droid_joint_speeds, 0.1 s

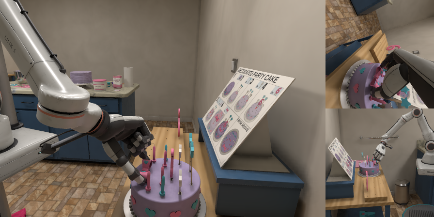R joints 10 20 116 -97 -64 24, 617 86 985, 56 16 -81, -27 96 0, 55, tips 21 13 177, 22 117 178, 9 63 94, -14 59 84, -31 58 76. Torso joints 571. Camera 827 -350 1306, -32 91 -28, 94 33 2

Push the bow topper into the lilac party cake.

[0.00, 0.04, 0.00, 0.02, 0.02, -0.05, 0.62, -0.010, -0.030, 0.000, 0.004, 0.037, 0.002, 0.000, 0.000, 0.000, 0.000, 0.000, 0.000, 0.000, 0.000, 0.000, 0.000]
